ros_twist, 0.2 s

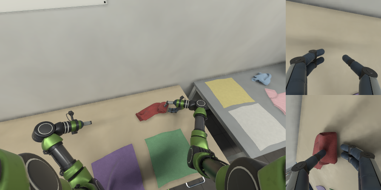R 602 -198 811, 23 59 -78, -29 -72 -63, 37, tips 0 -27 146, 12 26 147, -12 27 147. L 419 371 900, 46 0 -89, 23 -97 12, 45, tips 0 32 146, 12 -31 147, -12 -31 146. Base. Head 0 52. Camera 109 0 1598, 62 0 -78, 0 -100 0

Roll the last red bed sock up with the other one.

right_twist: {linear: {x: -0.002, y: 0.007, z: 0.007}, angular: {x: 0.00, y: 0.00, z: 0.00}}
right_gripper: {position: 0.044}
right_thumb: {thumb_x: 0.000, thumb_y: -0.007, thumb_z: 0.000}
right_index: {index_x: 0.000, index_y: 0.011, index_z: 0.001}
right_middle: {middle_x: 0.000, middle_y: 0.012, middle_z: 0.000}
left_twist: {linear: {x: 0.000, y: 0.000, z: 0.000}, angular: {x: 0.00, y: 0.00, z: 0.00}}
left_gripper: {position: 0.045}
left_thumb: {thumb_x: 0.000, thumb_y: 0.000, thumb_z: 0.000}
left_index: {index_x: 0.000, index_y: 0.000, index_z: 0.000}
left_middle: {middle_x: 0.000, middle_y: 0.000, middle_z: 0.000}
cmd_vel: {linear: {x: 0.000, y: 0.000}, angular: {z: 0.00}}
head: {pan: 0.00, tilt: 0.00}
